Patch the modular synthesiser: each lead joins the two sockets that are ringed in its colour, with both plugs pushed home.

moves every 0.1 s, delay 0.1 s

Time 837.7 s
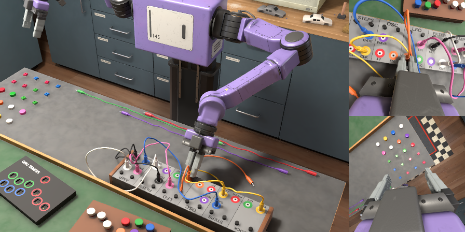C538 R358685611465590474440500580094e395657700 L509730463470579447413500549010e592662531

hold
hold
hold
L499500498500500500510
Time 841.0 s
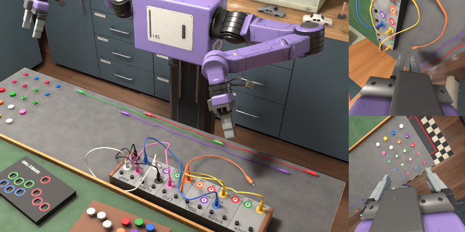C538 R358685610465590474440500580094e395657700 L542708483523581447534545583020e604659542

L516521498499516480500
L514523498499516480500
L512525498499517480500
L510526497499517480500
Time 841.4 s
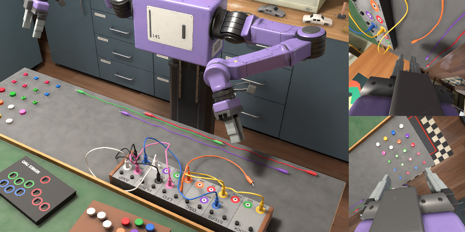C538 R358685610465590474440500580094e395657700 L548714483530575441558535574020e606663543

L508527496499517480500
L506527495500516480500
L504527495500516480500
L502528495499517480500
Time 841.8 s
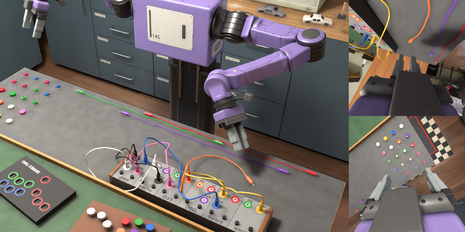C538 R358685610465590474440500580094e395657700 L551722482534567434577521561020e607665543

L501529496499516481500
L501527496499513485500e505513504
L501524495500508490500
L500518496
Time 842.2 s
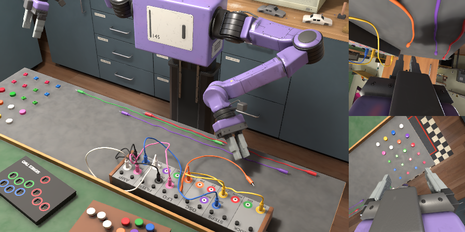C538 R358685610465590474440500580094e395657700 L552730481535559427589504546020e604666540

L500510497500502498500
L499505498
hold
hold
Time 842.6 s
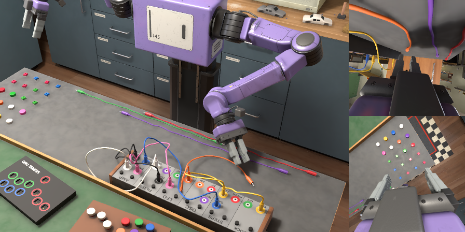C538 R358685610465590474440500580094e395657700 L552734481535557426590500543020e603667539

hold
L505507485501499500500
L511512473501497500500
L514517468
